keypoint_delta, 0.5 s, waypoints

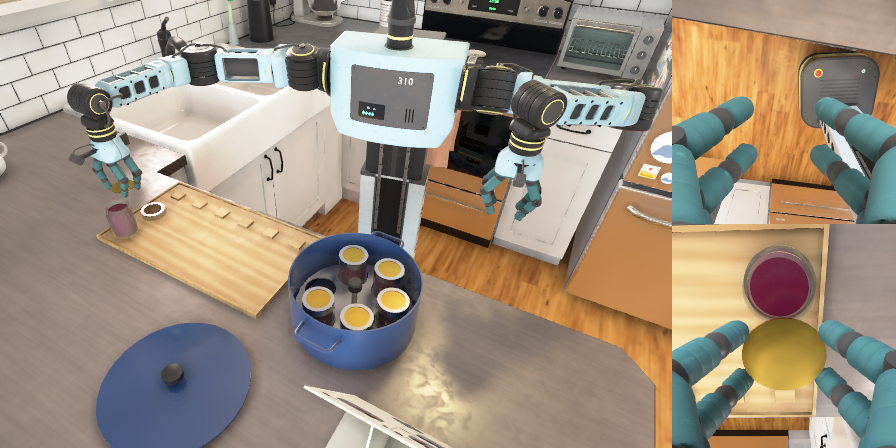R -533 616 900, 1 100 0, -86 1 51, 44, tips 19 -30 131, 19 30 131, -19 30 131, -19 -30 131. L 352 534 708, 0 100 0, -94 0 35, 38, tips 18 27 131, 19 -27 131, -19 -27 131, -19 27 131. Base. Camera 754, 0 64 77, 100 -1 0

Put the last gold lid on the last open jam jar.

R488495477494502503502500498t500501500i500498500m500498500r500502500 L500500500505500499496500502t500500500i500499500m500500500r500500500 B500500500
